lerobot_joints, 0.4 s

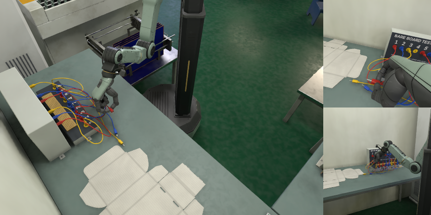R joints -66 18 107 0 -87 41, 287 573 888, -30 28 -91, 82 56 -10, 0, tips 22 42 128, 25 69 131, 8 54 76, -13 51 67. Torso joints 595. Base. Camera 28 1259 1761, 1 -63 -78, -100 -2 0
{"j1.pos": -66.5, "j2.pos": 18.1, "j3.pos": 107.3, "j4.pos": -0.4, "j5.pos": -87.5, "j6.pos": 40.9, "grip.pos": 0, "thumb_x.pos": 21.8, "thumb_y.pos": 42.4, "thumb_z.pos": 128.4, "index_x.pos": 24.7, "index_y.pos": 68.8, "index_z.pos": 131.2, "middle_x.pos": 7.7, "middle_y.pos": 54.0, "middle_z.pos": 75.7, "ring_x.pos": -13.4, "ring_y.pos": 51.3, "ring_z.pos": 67.5, "t1.pos": 595.3, "forward.pos": 0.0, "left.pos": 0.0, "turn_left.pos": 0.0}

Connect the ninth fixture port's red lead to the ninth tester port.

{"j1.pos": -58.6, "j2.pos": 22.0, "j3.pos": 114.2, "j4.pos": -2.5, "j5.pos": -102.0, "j6.pos": 50.0, "grip.pos": 0, "thumb_x.pos": 26.3, "thumb_y.pos": 70.4, "thumb_z.pos": 110.6, "index_x.pos": 30.7, "index_y.pos": 41.8, "index_z.pos": 110.3, "middle_x.pos": 7.8, "middle_y.pos": 53.2, "middle_z.pos": 76.3, "ring_x.pos": -13.3, "ring_y.pos": 50.5, "ring_z.pos": 68.0, "t1.pos": 595.3, "forward.pos": 0.1, "left.pos": 0.0, "turn_left.pos": 0.0}
